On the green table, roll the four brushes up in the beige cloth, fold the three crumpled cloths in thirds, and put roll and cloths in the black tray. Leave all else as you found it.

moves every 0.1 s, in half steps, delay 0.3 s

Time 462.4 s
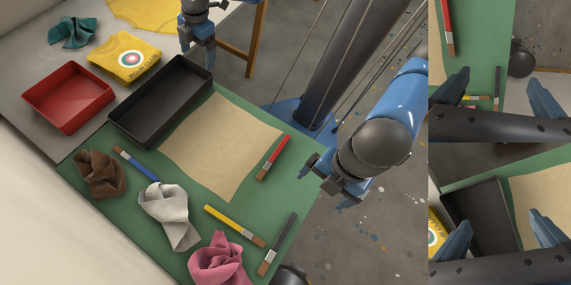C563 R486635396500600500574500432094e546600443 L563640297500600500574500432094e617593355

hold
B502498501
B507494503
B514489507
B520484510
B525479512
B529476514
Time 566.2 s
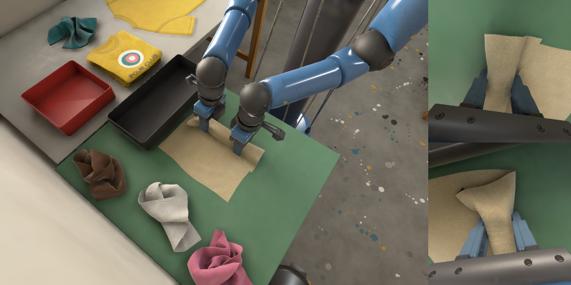C563 R495674361497600495560505580040e523607439 L522674341497600495439494421039e596606375

R500498500500498500500
hold
hold
hold
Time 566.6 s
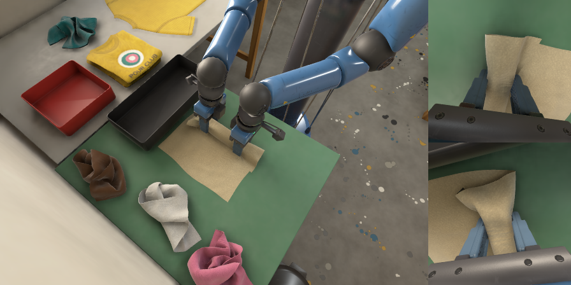C563 R495674361496600496560506580040e523607439 L522674341497600495439494421039e596606375

L500498500500500500497
hold
hold
L500500500
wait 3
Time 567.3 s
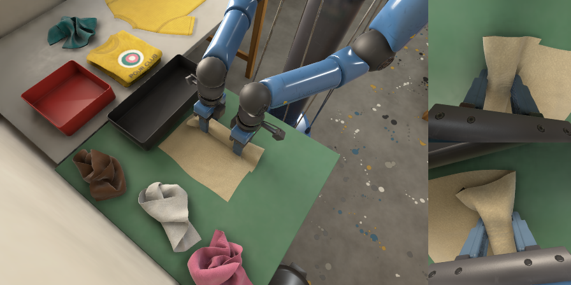C563 R495674361497600496560506580040e523607439 L522674341497600495439494421039e596606375

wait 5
L500498500503500501497
hold
L500498500500500500500
hold
L498500501
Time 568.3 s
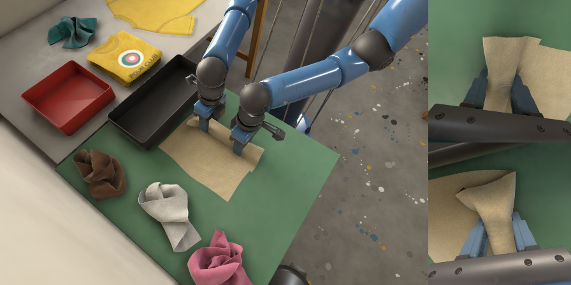C563 R495673361497600496560506580040e523607439 L522674341497600495440494421039e596606375

hold
hold
R502500499500500500497
hold
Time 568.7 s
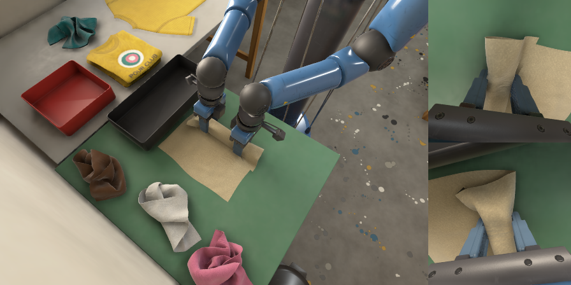C563 R495674361497600496560506580040e523607439 L522674341497600495440494421039e596606375

hold
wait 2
L500498500500500500497
hold
hold
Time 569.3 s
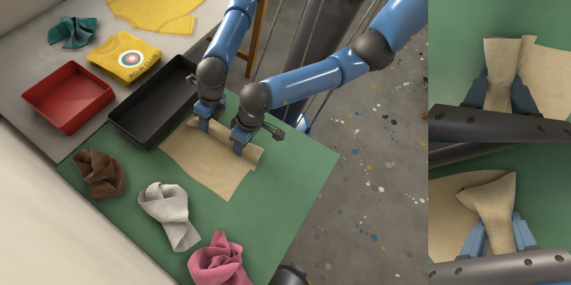C563 R495674361496600496561506579040e523607439 L522674341497600495440494421039e596606375

R501500502500498500500
hold
hold
hold
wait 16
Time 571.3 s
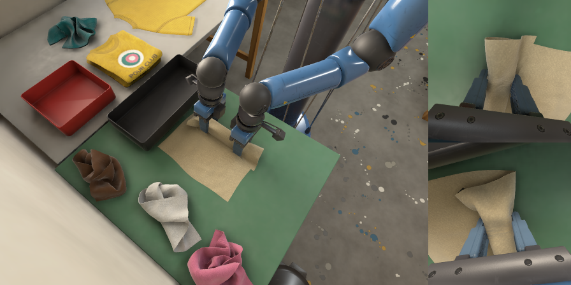C563 R495674361497600496560506579040e523607439 L522674341497600495439494421039e596606375

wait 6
L500500500500500500497
hold
hold
hold
hold
hold
R500500500
R500502500e499488498 L500500500e497488499
Re498476496 Le496476497
Re498470496 Le495468498
Re497468495 Le494468497
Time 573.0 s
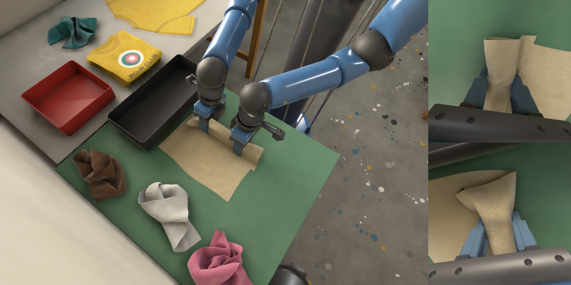C563 R495674361497600496560506580040e523607439 L522674341497600495439494421039e596606375

R500500500e499470494 Le494470497
Re498476496 L500498500e496474497
Le497484499
hold
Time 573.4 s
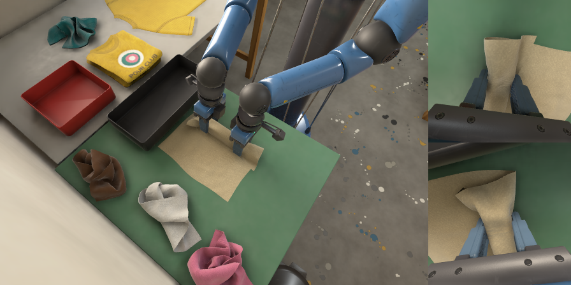C563 R495674361497600496560505580040e523600438 L522674341497600495439494421039e595598374

hold
hold
hold
hold
hold
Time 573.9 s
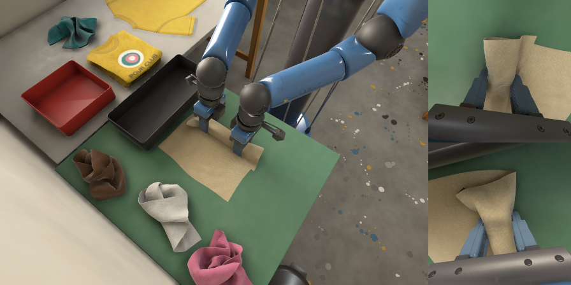C563 R495674361497600496560506580040e522598437 L522674341497600495440494421039e595596374

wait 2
R511498512 L508498514503500501500
R522498527 L518496529
R530498538 L528496539
R535498547502498499500 L532496546502500499500
R539498551 L538498552
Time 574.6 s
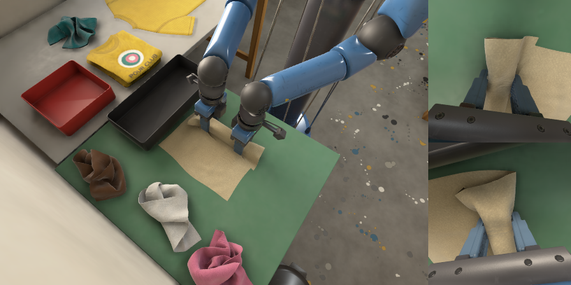C563 R497674363497600496560505580040e523598438 L523674343497600495440495421039e596596375

R540498553501500497500 L539498554504500498500
R540500553504500495500 L539498554507500496500
R539500551508498493500 L538500552510500493500
R530500538513498491500 L528500539513500491500
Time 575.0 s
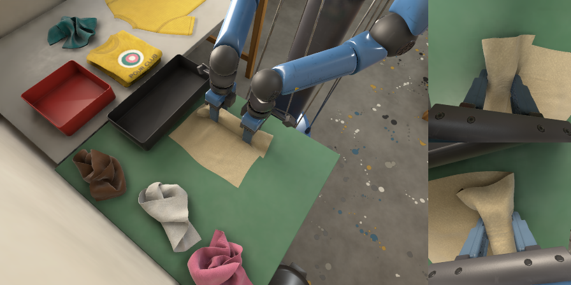C563 R504673373497600496560505580040e526598449 L531673353498600496439495421039e605598379

R518500524517500486500 L516498525518500488500
R507498508521500484500 L506498511523498483500
R499498498523498483500 L497498499523500483500
R496494493523498483500 L494494494524500485500
